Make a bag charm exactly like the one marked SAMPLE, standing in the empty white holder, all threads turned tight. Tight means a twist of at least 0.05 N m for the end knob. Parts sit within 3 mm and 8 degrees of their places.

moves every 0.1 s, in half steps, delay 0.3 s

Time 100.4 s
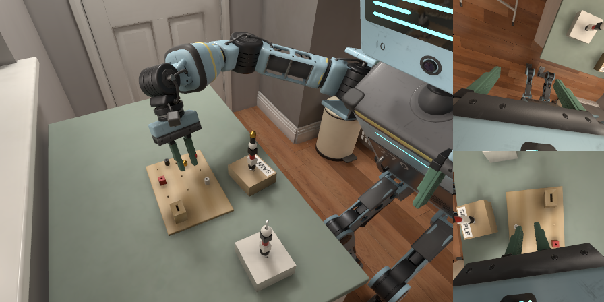C542 R466632385522591464415500447024e506594460 L570587302500600500451500587110e625570263

R457524549502496501500
R469526535
R485522519500498500500
R494514506
hold
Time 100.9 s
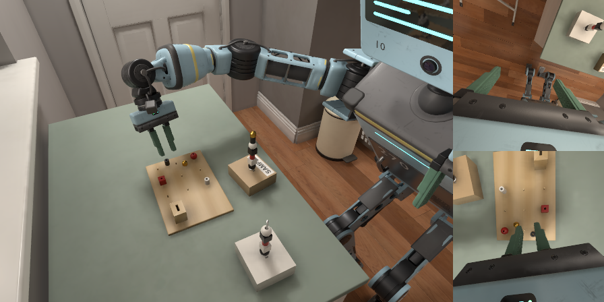C542 R451638403524591465417500444024e505598458 L570587302500600500451500587110e625570263

hold
hold
R500510500
R497522501
R497534501
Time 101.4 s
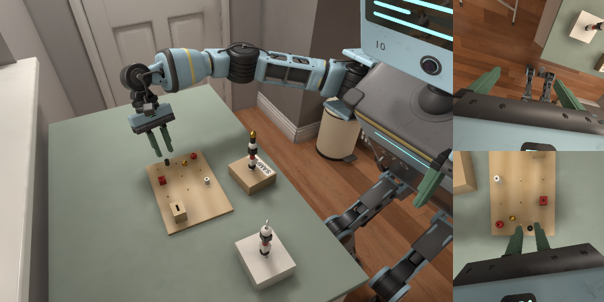C542 R449641406524591465418500443024e504600457 L570587302500600500451500587110e625570263

R498536499
R500530500
R500520500
R500510500e498496499
R500504500
